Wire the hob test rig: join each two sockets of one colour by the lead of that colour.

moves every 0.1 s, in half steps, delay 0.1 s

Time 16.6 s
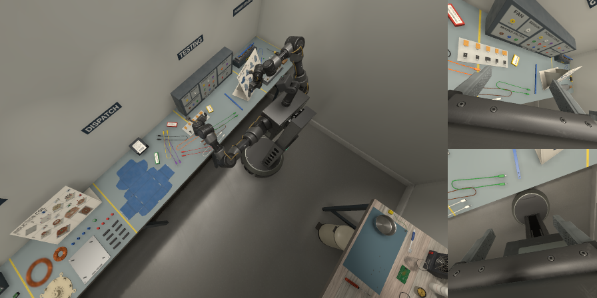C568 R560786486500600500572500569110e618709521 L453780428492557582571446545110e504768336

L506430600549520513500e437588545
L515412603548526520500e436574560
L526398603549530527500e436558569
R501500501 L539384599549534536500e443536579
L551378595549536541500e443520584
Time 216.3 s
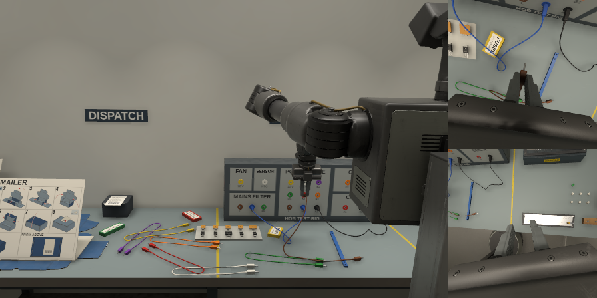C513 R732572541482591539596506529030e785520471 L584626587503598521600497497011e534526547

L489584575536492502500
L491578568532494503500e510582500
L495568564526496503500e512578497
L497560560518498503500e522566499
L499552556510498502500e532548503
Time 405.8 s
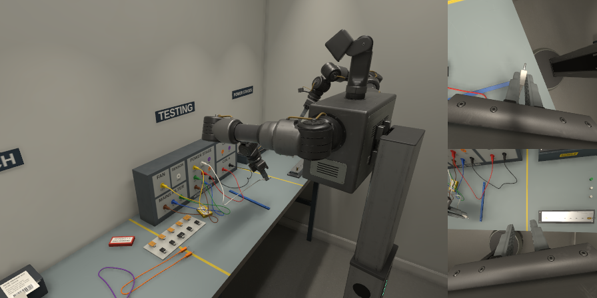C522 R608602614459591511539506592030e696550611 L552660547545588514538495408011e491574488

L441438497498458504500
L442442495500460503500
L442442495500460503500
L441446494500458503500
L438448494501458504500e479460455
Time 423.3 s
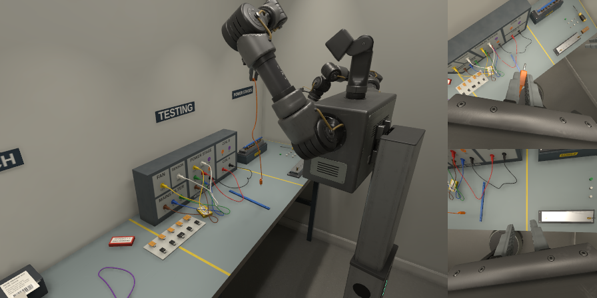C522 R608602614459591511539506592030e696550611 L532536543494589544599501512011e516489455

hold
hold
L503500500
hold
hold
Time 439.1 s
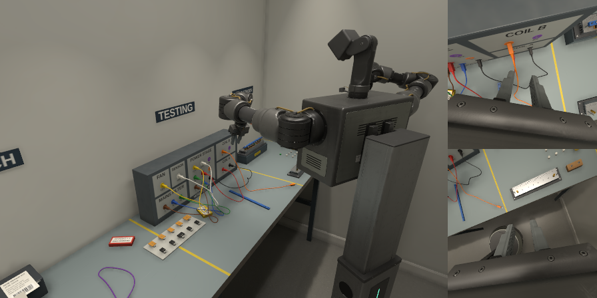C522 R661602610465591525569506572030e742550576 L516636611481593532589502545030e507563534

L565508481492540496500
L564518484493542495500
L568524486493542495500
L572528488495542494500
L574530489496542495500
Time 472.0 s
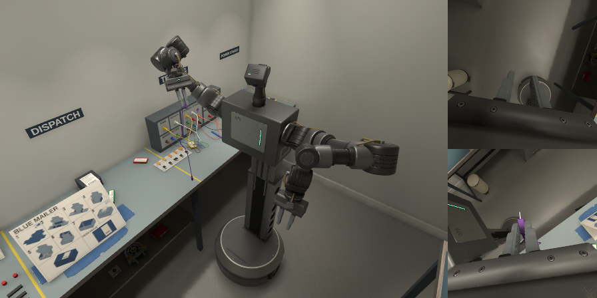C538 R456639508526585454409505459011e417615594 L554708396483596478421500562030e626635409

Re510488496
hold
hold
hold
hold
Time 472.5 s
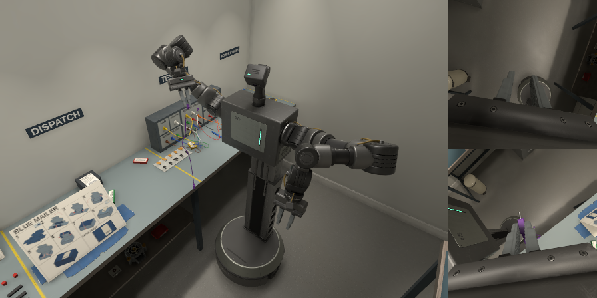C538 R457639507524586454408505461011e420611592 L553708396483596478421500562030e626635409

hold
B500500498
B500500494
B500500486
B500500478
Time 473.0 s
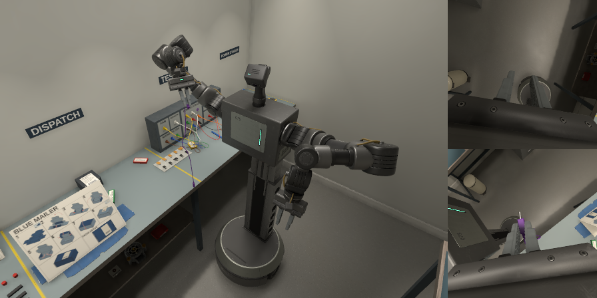C538 R458639508523586454408505462011e420611593 L552708396482596478422500563030e625635409

B500500471
B500500464
R500500503 L499500501 B500500458
B500500451
L497498503 B500500445
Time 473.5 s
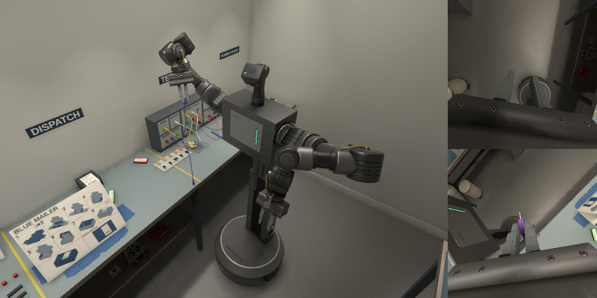C538 R454639520518586452404505473011e426611607 L534708397480596480430500572030e609635401

B500500439
B500500435
L499500501 B500500431
R500500503 B500500426
L500500500 B500500422
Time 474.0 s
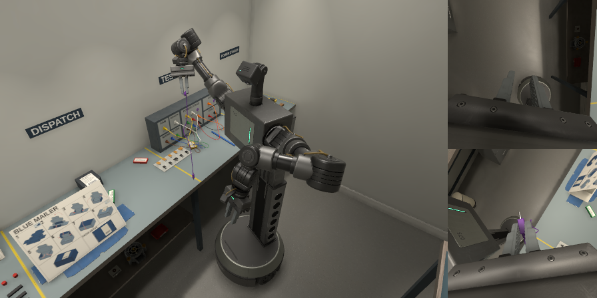C538 R451639543506586449400505497011e444611633 L500708405476596486449500586030e575635392

B500500419
B500500417
R501500501501502499500 B500500414
B500500413
B500500413
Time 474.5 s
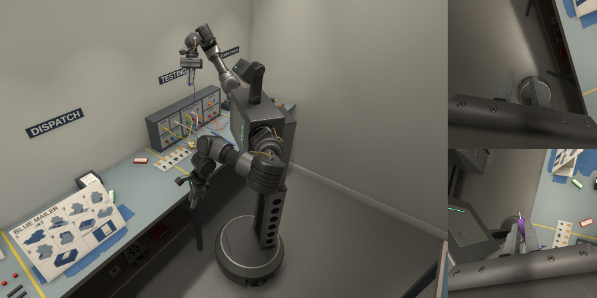C538 R455639573490586450404505527011e475611661 L460708426473596493477500597030e529635391

B500500413
B500500413
B500500414
B500500416
B500500420
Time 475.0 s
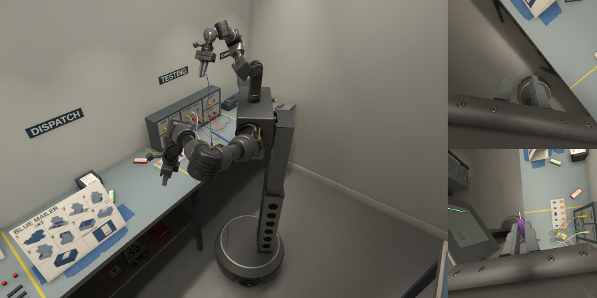C538 R469639601475586455417505556011e515611678 L428708460472596502509500600030e483635405

B500500422
B500500426
B500500431
B500500435
B500500442
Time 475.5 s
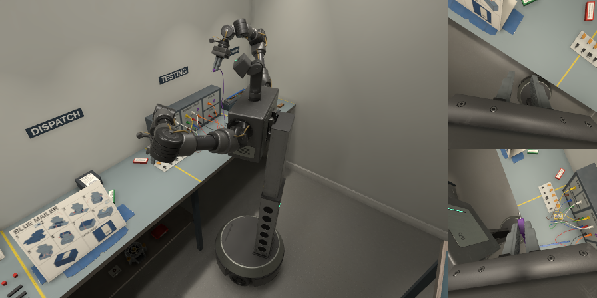C538 R488639621464586464435505576011e554611683 L411708496474596510535500594030e447635429

B500500447
R499500499 B500500452
L500500497 B500500460
B500500466
R499498499500498500500 B500500474
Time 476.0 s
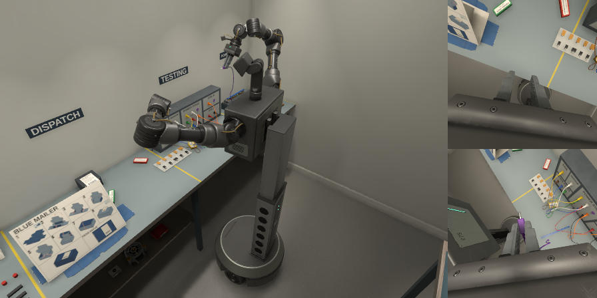C538 R503639631458586471450505586011e580611679 L404708521476596514551500586030e428635450

B500500480
L500500497 B500500488
R499500499 B500500494
L500500497
hold
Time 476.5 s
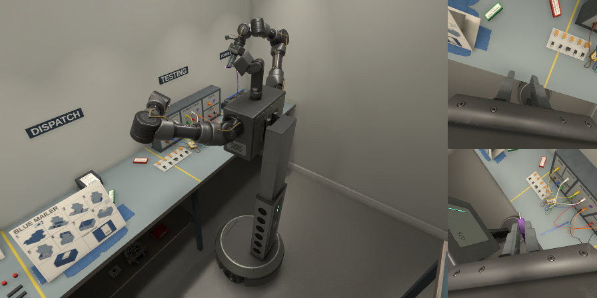C538 R507639633457586472454505589011e589611677 L404708529477596515556500583030e422635458

hold
hold
hold
hold
hold
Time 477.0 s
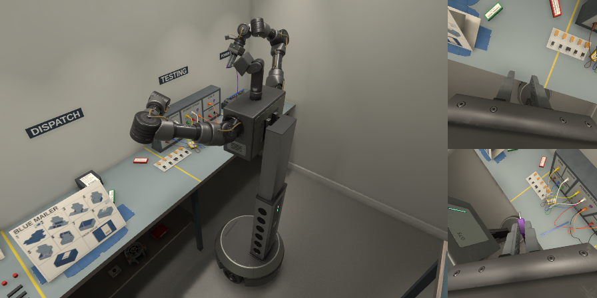C538 R507639633457586472454505589011e588611677 L403708529477596515556500583030e422635458

hold
hold
hold
hold
hold
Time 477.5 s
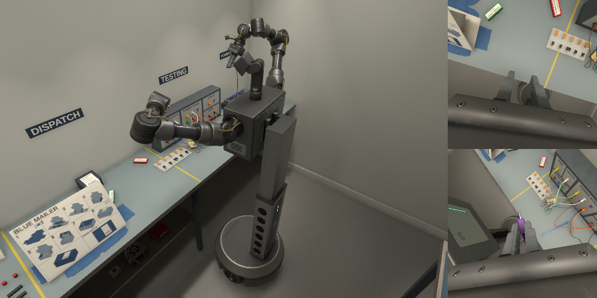C538 R507639633457586472454505588011e588611677 L403708528477596515556500583030e422635458

hold
hold
hold
hold
hold
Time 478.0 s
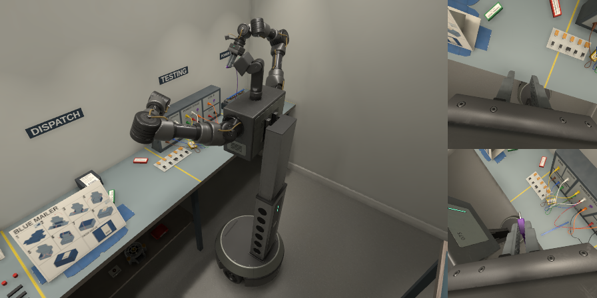C538 R507639633457586472454505588011e588611677 L403708528477596515556500583030e422635458

hold
hold
hold
hold
R489502494500506497500
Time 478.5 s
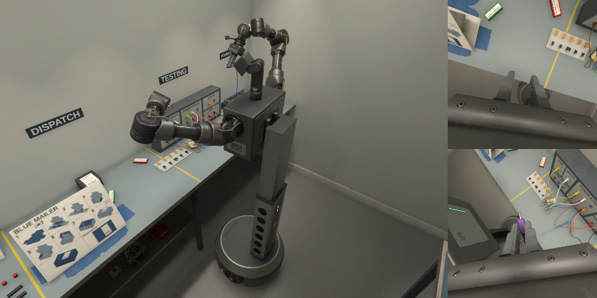C538 R507639633457586472454505588011e588611677 L403708528477596515556500583030e422635458

R476506487500512492500
R460512475502520487500
R444518467500526483500
R434520469500532483500
R433520476498536483500
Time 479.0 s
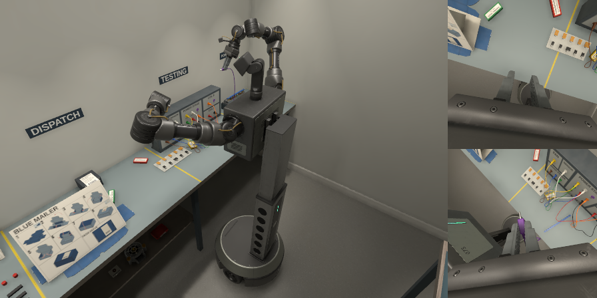C538 R498642628462590479468509594011e579605673 L404708529476596515556500583030e422635458

R438522490498538486500
R443522504497540489500
R447524517499540490500e448484472
R448526524500540492500e458484471
R445534530500540492500e460486472
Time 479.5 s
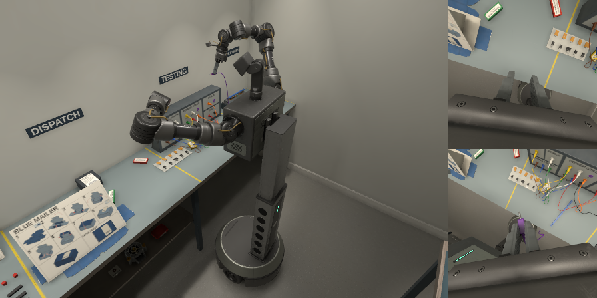C538 R483648628467594489502512599011e561599665 L403708529477596515556500583030e422635458

R443546533500540492500e447496479
R444568534500534486500e434512488
R452588534502526482500e425524497
R470588529500516480500e433526503
R488578520500508483500e450524506
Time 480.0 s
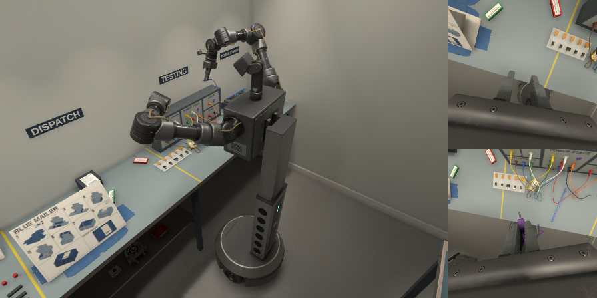C538 R470663635477597498531509595011e547600661 L403708528477596516556500583030e422635458

R500556511500504486500
R507540507500502492500
R508528506499500493500
R508526509500500494500
R507526510500502494500
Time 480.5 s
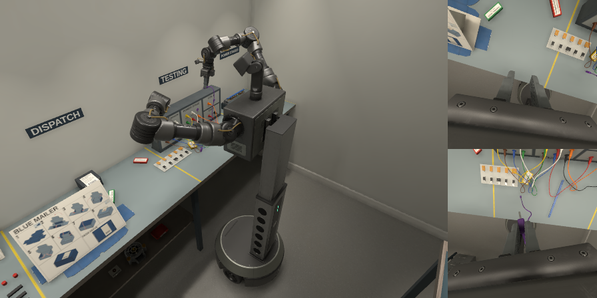C538 R470675638487599498535506594011e539605663 L404708528477596516556500583030e422635458

R505530511499502493500
R507534513499502493500
R511540517500502492500
R518556530500504489500
R526570544500508489500
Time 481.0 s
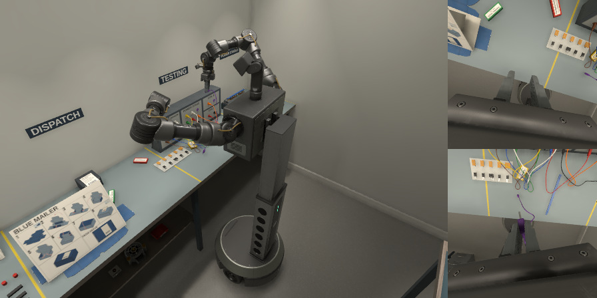C538 R472684642493600498537504593011e536609665 L403708528477596515556500583030e422635458

R532584560499510490500e506542544
R535586569500512494500
R538588575501512499500
R538586575504514502500
R536588576504514504500
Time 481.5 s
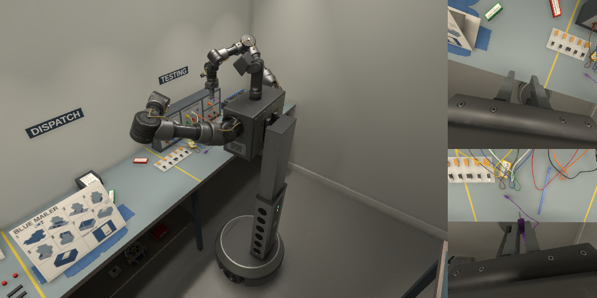C538 R480705657498600499545502589011e538620676 L403708529477596515556500583030e422635458

R534586573506514506500
R529586574507514507500
R526588577510514510500
R515590580511514512500
R499590578512512516500
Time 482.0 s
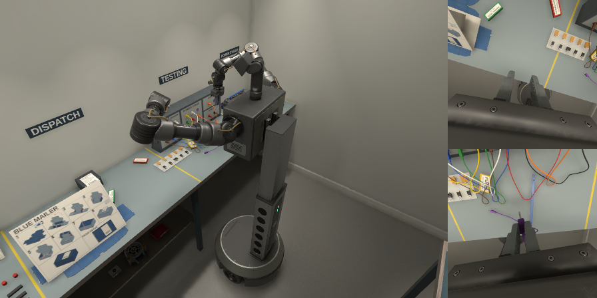C538 R487727676493600505556500583011e546635689 L403708528477596516556500583030e422635458

R471584574516510520500
R446578571521508525500e498586524
R423564562521506527500
R417552554519504526500
R415542547518502524500
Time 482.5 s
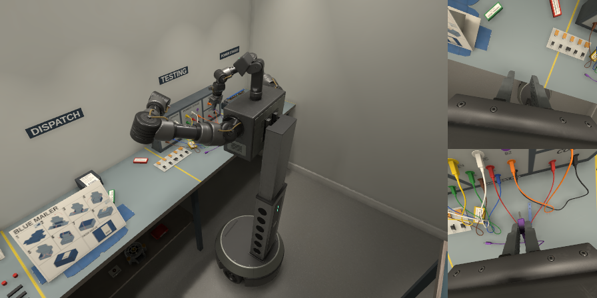C538 R477747694476595520562499578011e547654695 L403708529477596515556500583030e422635458

R423538541516502520500
R434538535511500514500
R445538533505500509500
R457536527e465526489
R466530522
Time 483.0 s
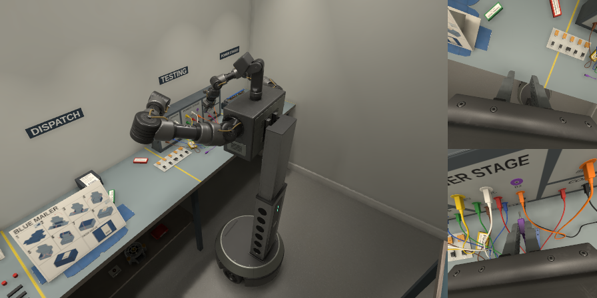C538 R461757704465589529563500578011e539665694 L403708528477596515556500583030e422635458

R478518512
hold
hold
hold
hold
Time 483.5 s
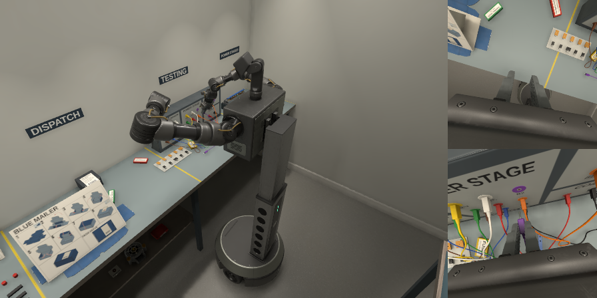C538 R457760706465589529563500578011e535668693 L403708528477596515556500583030e422635458

hold
hold
hold
hold
hold
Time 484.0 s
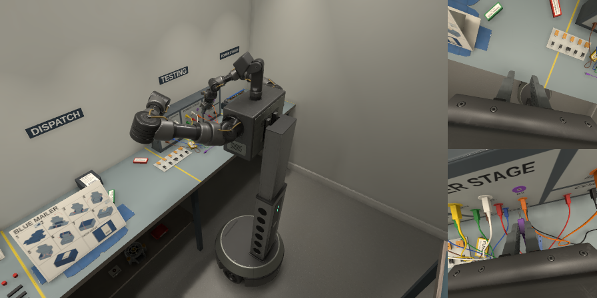C538 R457760706465589529563500578011e535668693 L403708528477596515556500583030e422635458

R494498511501500501500
R487496524503500503500
R481496529
R478498529501500501500
R480498525501500501500
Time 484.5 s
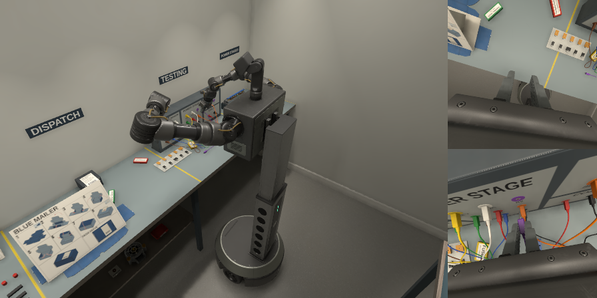C538 R455760709464588530563500578011e535669692 L403708528477596515556500583030e422635458

R484498518
R487498510
R488498508
R490500510
R490500510
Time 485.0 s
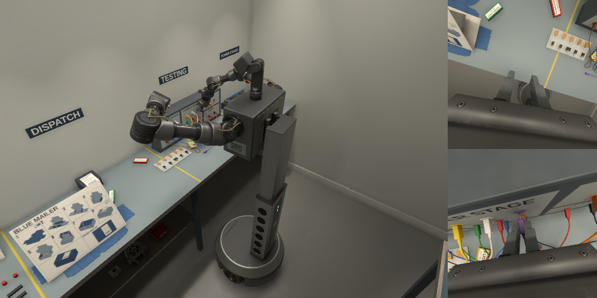C538 R451759714463588530563500578011e531670691 L403708528477596515556500583030e422635458

R493500507
hold
R497500503
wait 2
R491500508503500503500
R483500514504500504500
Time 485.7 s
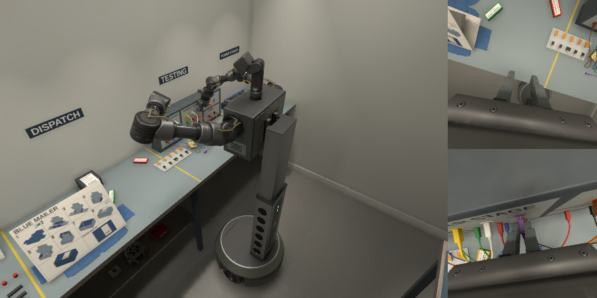C538 R450759715464588530563500578011e530670690 L404708528477596516556500583030e422635458

R478500518503500506500
R477500519503500506500
R480500516
hold
R488500511503502503500
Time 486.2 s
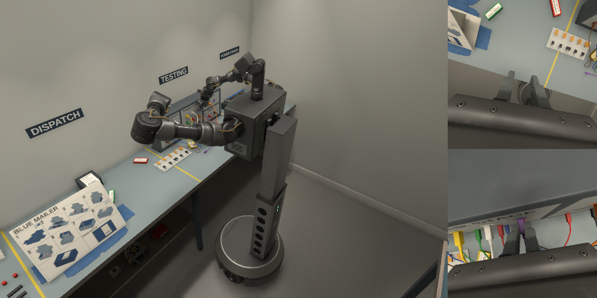C538 R448759716463588530562500578011e529672689 L404707528476596516556500583030e422635458

R497500506500502500500e503490500
R501500501e504486502
R503500497e506494503
R503500497
R501500499
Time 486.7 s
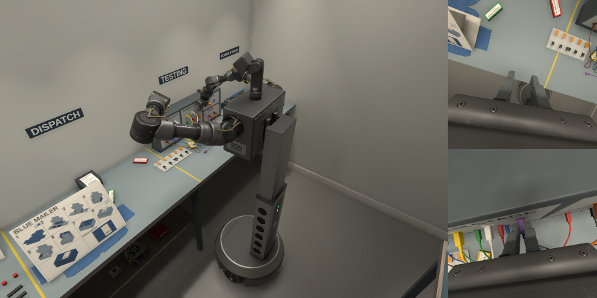C538 R448759716463588530563500578011e529670690 L403708529477596515556500583030e422635458

R496500504501500501500
R490500510503500503500 L500500500
R486500514
R484500515
R481500515504500504500
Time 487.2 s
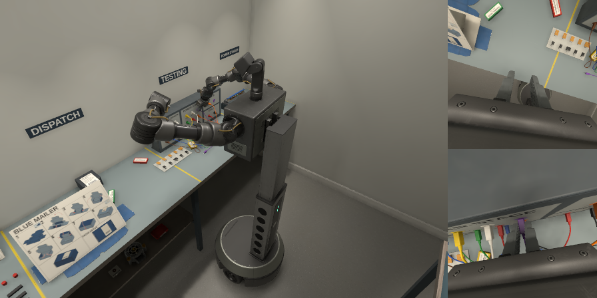C538 R448759716463588530563500578011e529671689 L404708528476596516556500583030e422635458

L496502504
R484500515
hold
hold
R493502507503500506519
R501500499
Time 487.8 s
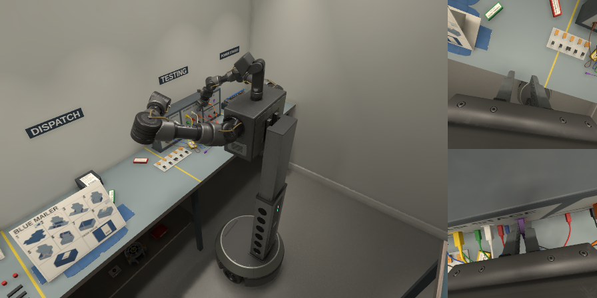C538 R448759716463588530563499578011e528671689 L404707528476596516556500583030e422635458

R512490492
R523472484501498501500
R535448473500490500500e541456517 L504498499
R543436464500482497500
R545438460499472496500
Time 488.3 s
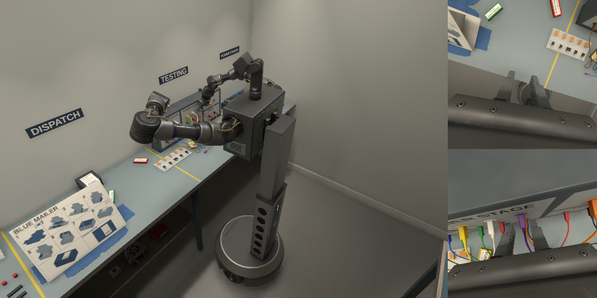C538 R451755713460587530561500579030e534667692 L403708529477596515555500583030e422635458

R539446457496464496500
R534462451494458494500
R528478443496458493500
R523494434497458494500
R517504431497460494500e513490502 L500500497
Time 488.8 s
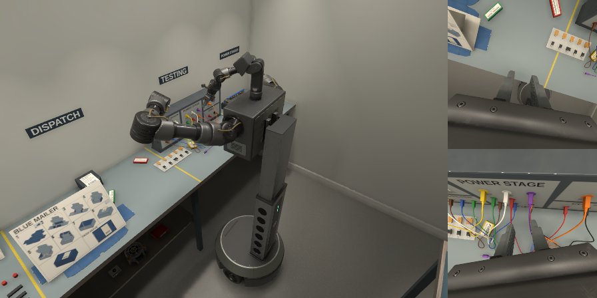C538 R461743702457589516535500594030e548658696 L404708529477596515556500583030e422635458

R513518430497460494500e504500502
R509528431496460496500e494506500
R507538429496460496500
R505542429497460497500
R503544425497458497500
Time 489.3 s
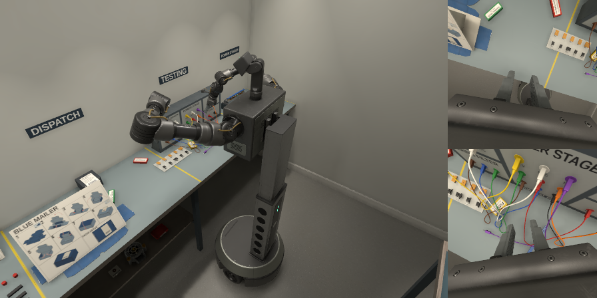C538 R464748684458591499501501600030e548658696 L403708528477596516556500583030e422635458

R502542426497460500500
R502542426496460501500
R502544426496460501500
R500544425496458501500e465524489
R502546426496460501500
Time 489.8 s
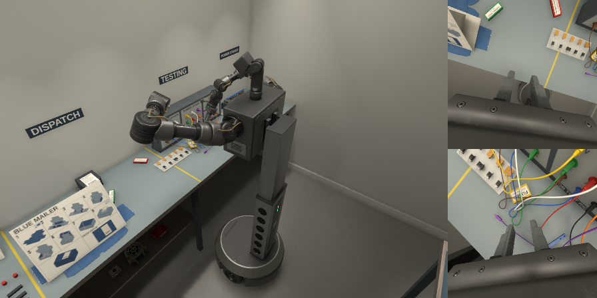C538 R465758666462591483467504594030e543665696 L404708528477596515556500583030e422635458

R502548426496460504500
R503552425496460504500
R502558426497460506500
R503568431497460506500
R501580443500462506500e458554476
